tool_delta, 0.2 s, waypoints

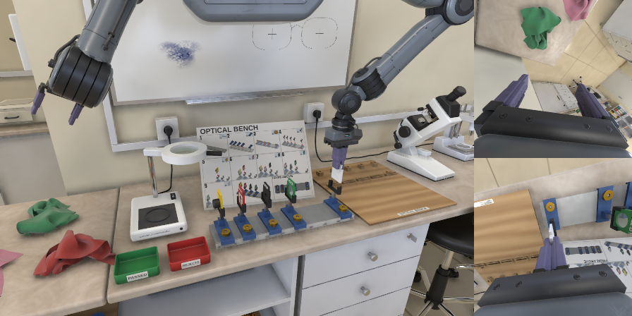R 326 386 856, 0 100 0, -96 0 -30, 4. L -583 211 883, -56 82 -8, -65 -50 -58, 94. Base. Camera 562, -1 39 92, 100 2 0

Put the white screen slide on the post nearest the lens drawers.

R500500502500500500496 L500500500 B500500500
